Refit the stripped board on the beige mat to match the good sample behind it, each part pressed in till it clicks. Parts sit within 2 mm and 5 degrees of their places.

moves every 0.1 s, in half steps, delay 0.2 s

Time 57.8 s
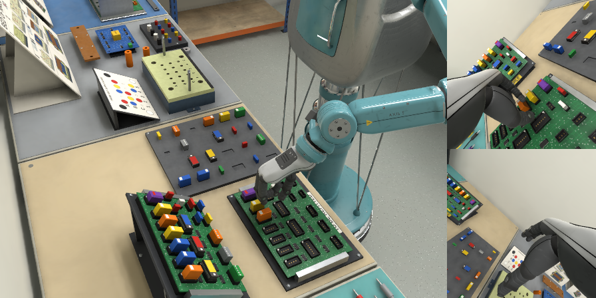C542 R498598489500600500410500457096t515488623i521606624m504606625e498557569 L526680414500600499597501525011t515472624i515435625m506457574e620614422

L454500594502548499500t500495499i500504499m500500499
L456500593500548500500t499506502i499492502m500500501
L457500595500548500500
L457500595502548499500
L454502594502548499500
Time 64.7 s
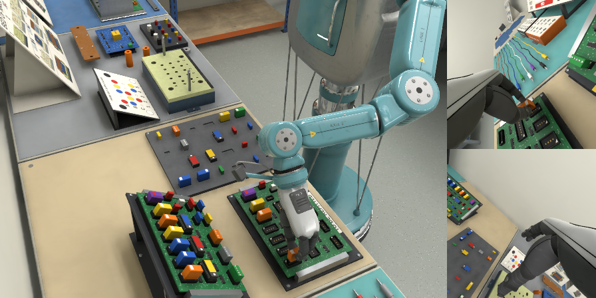C542 R498598489500600500410500457096t515488623i521606624m504606625e498557570 L537683378503600495454506589001t515464624i516441624m507455563e591630431

hold
hold
L499502498502500499500
L498504497503498501500
L498506497503498501500
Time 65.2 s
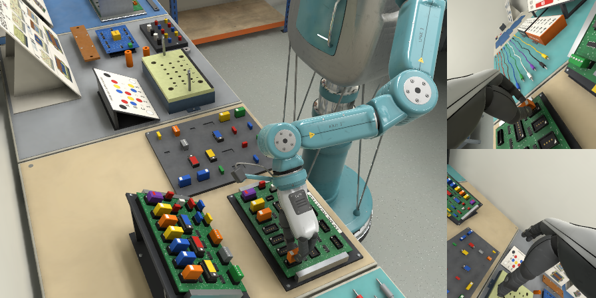C542 R498598489500600500410500457096t515488623i521606624m504606625e498557570 L537683377503600495454506589001t516463623i516441624m507455563e591630431

L499506498
L500508500
L501508502
L501508502
L500508500
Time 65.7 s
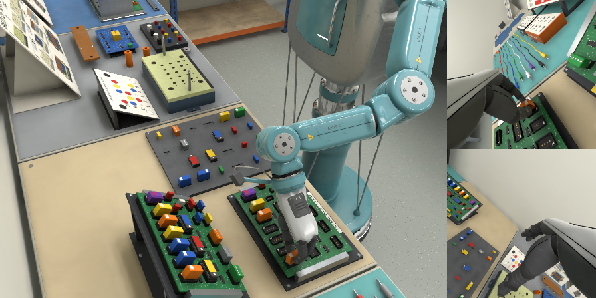C542 R498598489500600500410500457096t515488623i521606624m504606625e498557570 L536685377503600496453505588000t516464623i516441624m507455563e590630432

hold
hold
L500504500
L500500500
L500496500
L500494500
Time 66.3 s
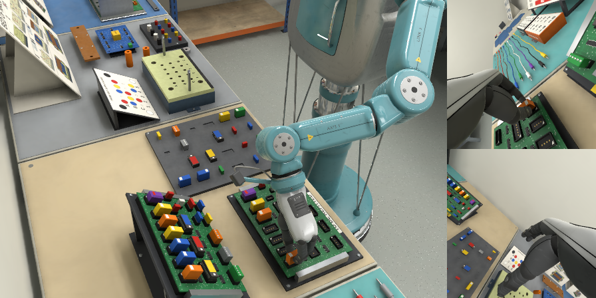C542 R498598489500600500410500457096t515488623i521606624m504606625e498557569 L536685377503600496453505588001t516464623i516441624m507455563e590630432

L500494500
hold
hold
hold
L501500502500504500500
L502502503499508503500
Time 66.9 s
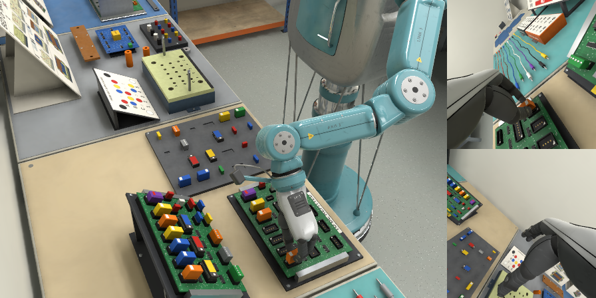C542 R498598489500600500410500457096t515488623i521606624m504606625e498557570 L536684377503600497453504588001t516464623i516441624m507455563e590630431

L501504502
L502506499
L500508500
L500508500
L500506500
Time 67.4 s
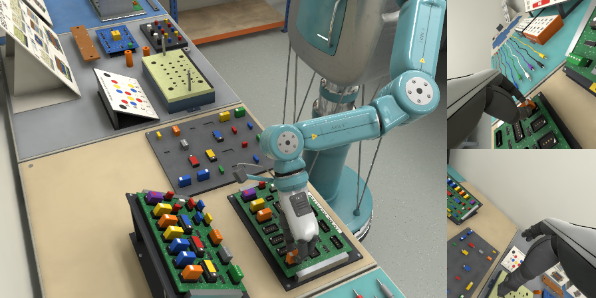C542 R498598489500600500410500457096t515488623i521606624m504606625e498557570 L536685377502600496457504590001t516464623i516441624m507455563e592630431

hold
hold
Lt501495499i501505499
Lt500501500i500501500
Li500499500
Lt500502500i500499500
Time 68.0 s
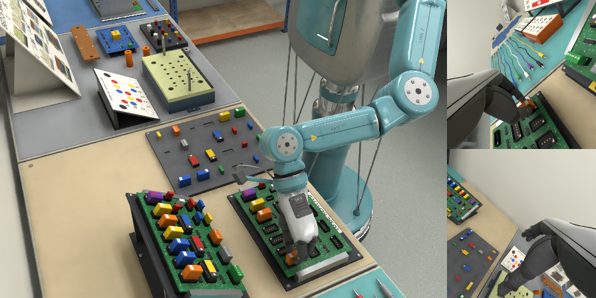C542 R498598489500600500410500457096t515488623i521606624m504606625e498557570 L536685377502600496457504590001t516464624i516440625m507455563e592631431

Li500498500
hold
L500490500
L500472500t500502500m500500502
L500468500501514502500t500503500m500501506
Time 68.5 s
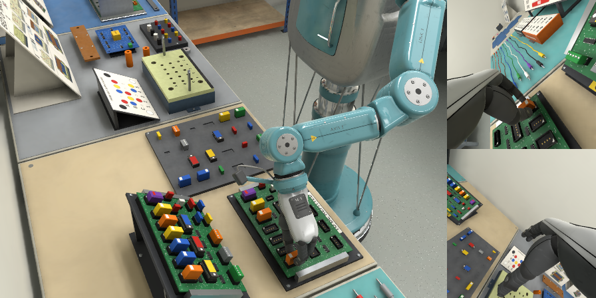C542 R498598489500600500410500457096t515488623i521606624m504606625e498557570 L536685377502600496457504590004t516466624i516438625m507455563e592631431

L503482501504538502500t499504500i499499500m500501504
L507494500506556501500m499501507
L507498500507562500500t500502501i499499501m499500504e570476478
L506498501507562500500m500499504
L507498503507560500500m500500502
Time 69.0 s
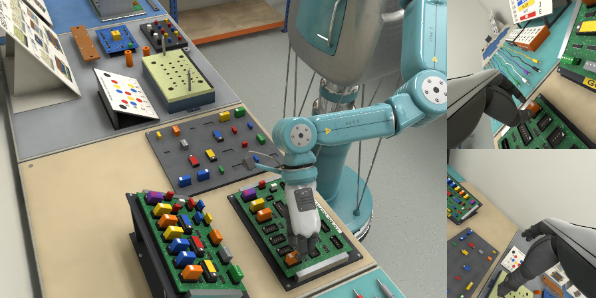C542 R498598489500600500410500457096t515488623i521606624m504606625e498557569 L537680377500600499484501599008t515470624i515437625m506457569e604627427

L506498501507560500500m500500502
L506498501507562500500m500500502
L504498502506562498500m500500502
L506498501505560497500
L506500501507560496500
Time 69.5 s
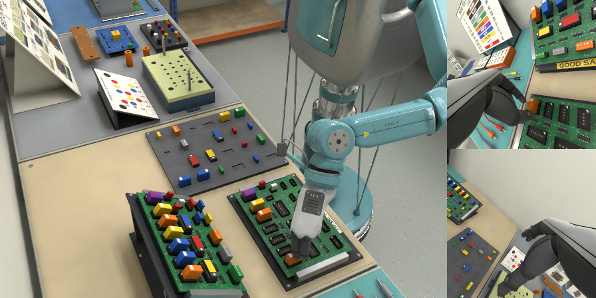C542 R498598489500600500410500457096t515488623i521606624m504606625e498557570 L539680378502600504540495592009t515471625i515436626m506457573e617620424

L506500501507562496500
L504498502505562497500
L504498502504562495500
L503502501502548496500
L501510502501526497500
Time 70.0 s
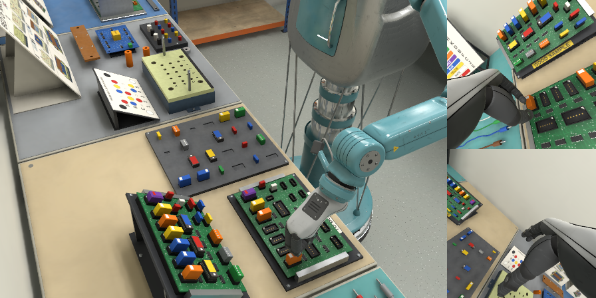C542 R498598489500600500410500457096t515488623i521606624m504606625e498557569 L540680379509599506582490557009t515471625i515436626m506457574e618616423

L503518501
L506524498
L509530496i500498500
L511540495
L512544497499500503500i499494501
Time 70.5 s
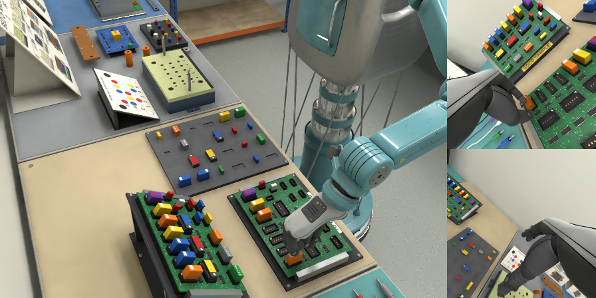C542 R498598489500600500410500457096t515488623i521606624m504606625e498557570 L540681378510599504590490542008t515471625i516440625m506457574e617618423

L514544500493500512500i498491502
L518542502492500513500i498489503
Li497487504
Li497487504
Li497487504
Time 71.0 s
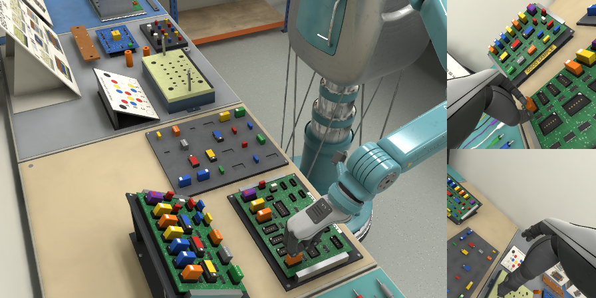C542 R498598490500600500410500457096t515488623i521606624m504606625e498557570 L540682378497600499590503542007t515471625i517441623m506457574e622617424

Li497485504
L509524506502508492500t500501500i496484503
L500496519502522492500i496483503
L481484544503538493500i497484502
L456484575501552497500
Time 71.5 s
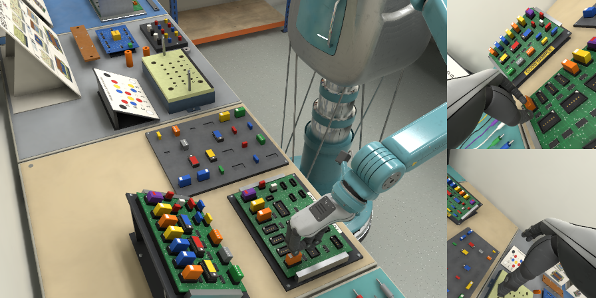C542 R498598489500600500410500457096t515488623i521606624m504606625e498557569 L541682379499600499593502536011t515471625i515433626m506457574e623616424

L445490596499560498500i501506499e474512500
L445496598499562498500i502511499
L444500594502562499500i502510499
L444502594502562499500
L445500596500562500500i500502499
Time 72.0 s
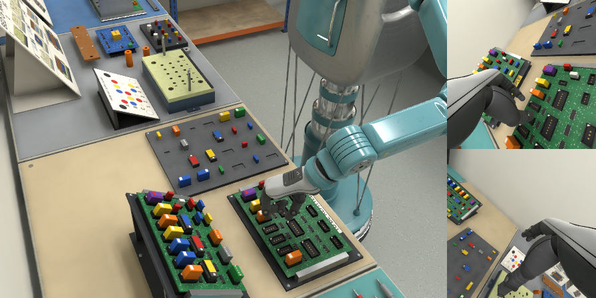C542 R498598489500600500410500457096t515488623i521606624m504606625e498557569 L528679402500600500599500484012t515472625i515433626m506457574e615620424

L444500597500562500500
L445500596502562499500
L445500596502562499500
L444502594500562500500
L446504593500560500500
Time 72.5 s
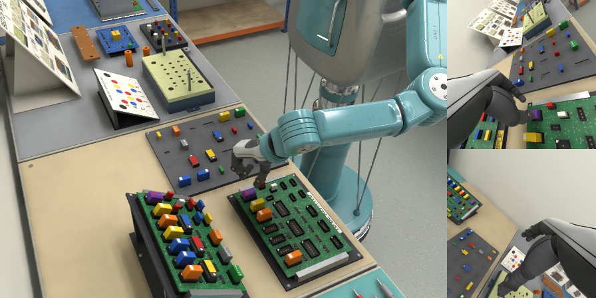C542 R498598489500600500410500457096t515488623i521606624m504606625e498557569 L513679427500600500575500433011t515472625i515435625m506457574e597627428

L455512577500550500500
L470526553500536500500
L484528527500520500500
L495516510
hold
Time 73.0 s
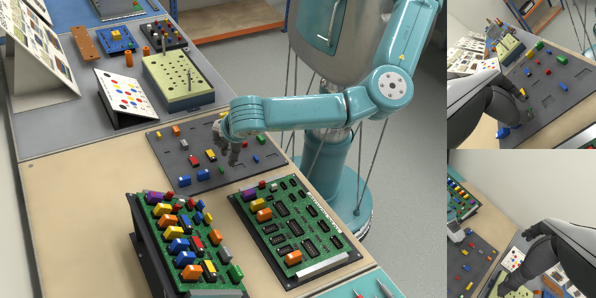C542 R498598489500600500410500457096t515488623i521606624m504606625e498557569 L503684445500600500543500410011t515472625i515435625m506457574e579630436

L500502500
hold
hold
B504500500
B516500500
B530500500
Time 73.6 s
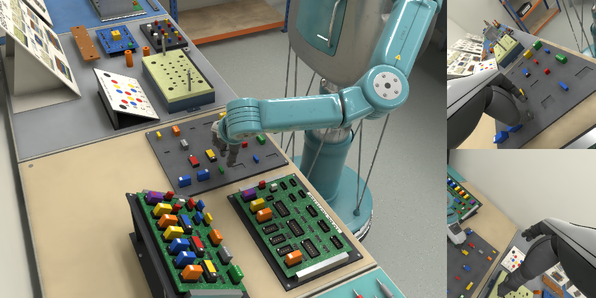C542 R497598489500600500410500457096t515488623i521606624m504606625e497557569 L503684445500600500543500410011t515472625i515435625m506457574e578630436

L493504497502500499500 B538500500
B534500500
B519500500
hold
hold
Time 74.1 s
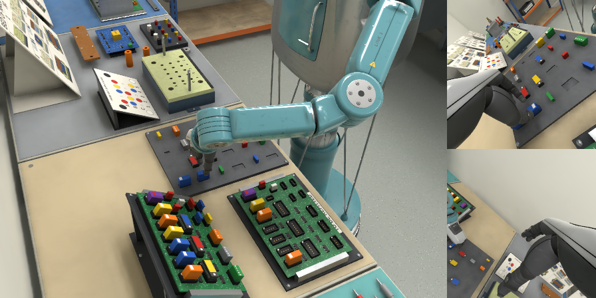C542 R482599482501600500410501457096t515488623i521606624m504606625e483557563 L488685438501600500543500410011t515472625i515435625m506457574e564630429

hold
hold
hold
hold
L503512501
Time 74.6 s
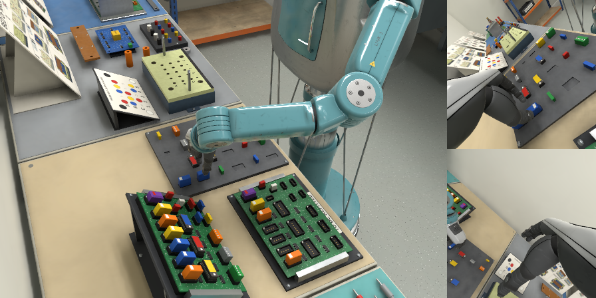C542 R483598482500600500410500457096t515488623i521606624m504606625e484557563 L489684438500600500543500410011t515472625i515435625m506457574e565630429

L503526501
L503530501
L502522499
L500512500
hold
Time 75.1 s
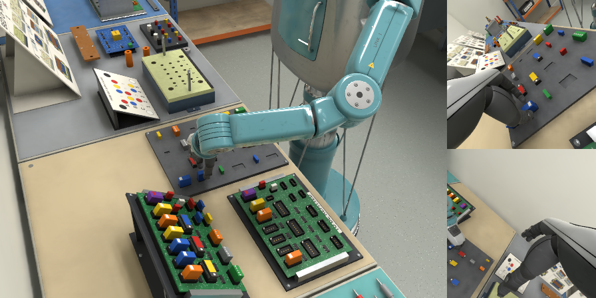C542 R484598482500600500410500457096t515488623i521606624m504606625e484557563 L490689438500600500543500410011t515472625i515435625m506457574e565632431

hold
L500500500
Lt500497500i500502500
Lt500494500i500504500
hold
Lt500495500i500504500
Lt500499499
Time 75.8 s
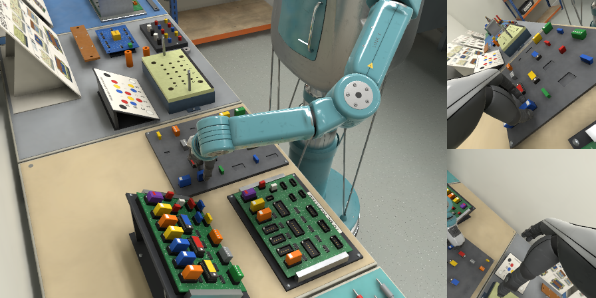C542 R484598482500600500410500457096t515488623i521606624m504606625e484557563 L490690438500600500543500410005t515467625i515438625m506457574e564632431

Lt500495498i500504499
Lt501491497i502508497m500500497
Lt501487496i502512496
L500498500m500500497
L500482500500492500500m500500497
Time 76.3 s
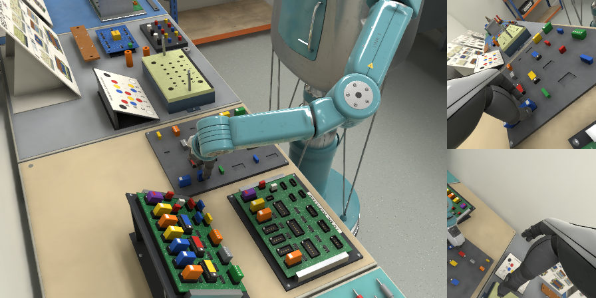C542 R484598482500600500410500457096t515488623i521606624m504606625e484557563 L490690438500600500543500410000t515464624i516441625m506457572e564632431

L502464499500480500500m500500497
L504452495501460502500m500500497
L507450493501442502500m500500497
L513454484501434502500
L522462476503432501500m500500497
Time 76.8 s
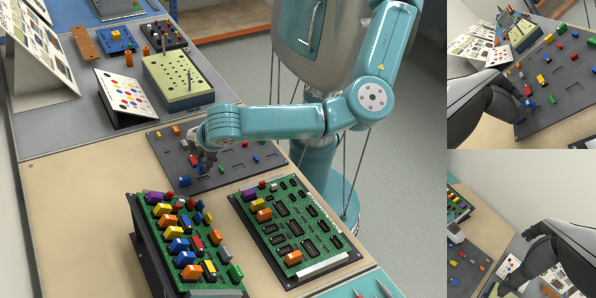C542 R484598482500600500410500457096t515488623i521606624m504606625e484557563 L490681437499600500565500424000t515464624i516441625m507456568e574631426

L530476466503432501500
L534488461501432502500m500500497
L536496460501432502500
L536498460501430502500
L536500460501430502500m500499499
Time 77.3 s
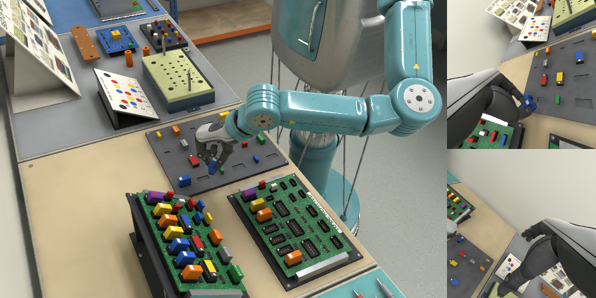C542 R484598482500600500410500457096t515488623i521606624m504606625e484557563 L498675429498600500597502476000t515464624i516441625m507456564e593628421

L536500460501432502500
L538500459501432502500
L538500459501430502500
L535500458500430500500
L535502458498432501500
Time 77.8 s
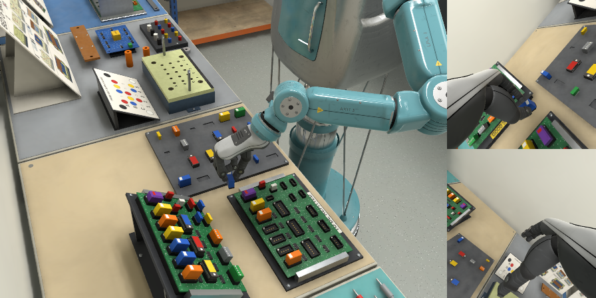C542 R484598482500600500410500457096t515488623i521606624m504606625e484557563 L506675419497600499595503532001t515464624i516441625m507455563e603627421

L536502460498432501500e503514508
L536500460498430501500e494516509
L534500461500430500500
L533500459500432500500
L535500458497432499500
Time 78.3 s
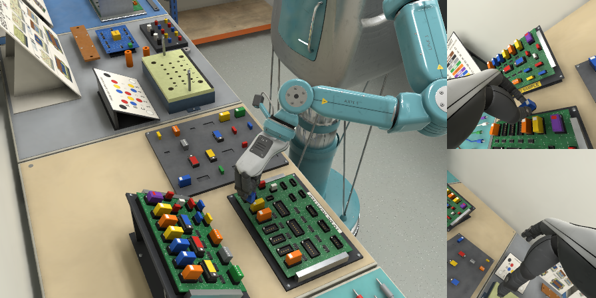C542 R484598482500600500410500457096t515488623i521606624m504606625e484557563 L516675408497600497558504581001t515464624i516441625m507455563e605630423

L535500458497432499500
L536502460499432498500
L534502461499432498500
L531512463499432498500e460518512
L527524468497434499500e458518513
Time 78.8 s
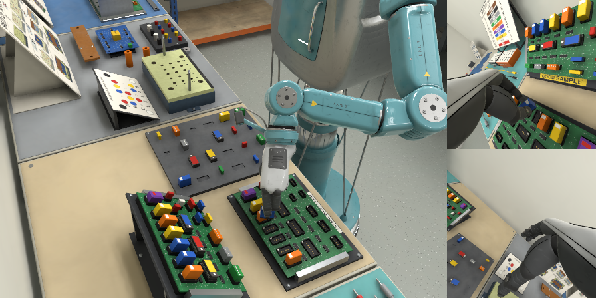C542 R484598482500600500410500457096t515488623i521606624m504606625e484557563 L525675397500600495499505600001t515464624i516441625m507455563e599636426

L517536479497450499500
L507538493499468498500
L502526499500484500500
hold
hold
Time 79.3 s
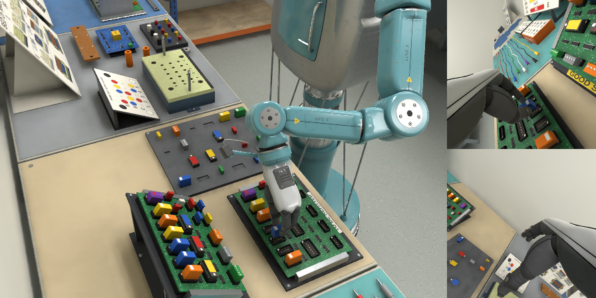C542 R484598482500600500410500457096t515488623i521606624m504606625e484557563 L530682391503600495456506589001t515464624i516441625m507455563e590641430

hold
L498502501497500499500
L498504501
L500506500498498501500
L500506500
L500508500t503489496
